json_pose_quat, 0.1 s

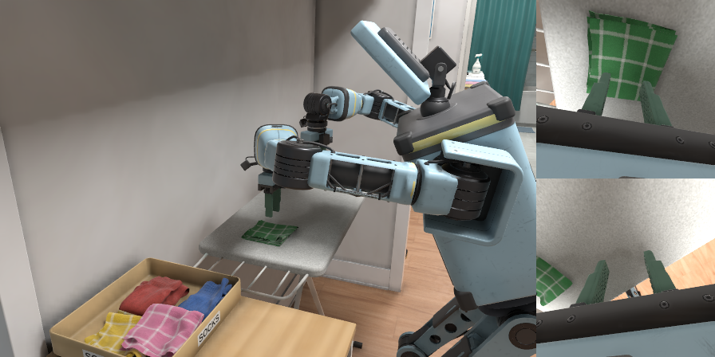R 452 -248 1025, -1 1 -100, -52 -85 -1, 49. L 526 20 958, 1 5 -100, -13 -99 -5, 41. Base. Camera 179 1155 1466, 29 -90 -33, -95 -30 -1
{"right": {"position": [0.452, -0.248, 1.025], "rotation": [0.004, -0.962, 0.272, 0.004], "gripper": 0.049}, "left": {"position": [0.526, 0.020, 0.958], "rotation": [0.025, -0.998, 0.066, -0.004], "gripper": 0.041}, "base": [0.000, 0.000, 0.000]}

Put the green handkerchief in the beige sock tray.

{"right": {"position": [0.444, -0.271, 1.029], "rotation": [0.004, -0.956, 0.295, 0.004]}, "left": {"position": [0.527, 0.001, 0.946], "rotation": [0.029, -0.997, 0.065, -0.003]}}
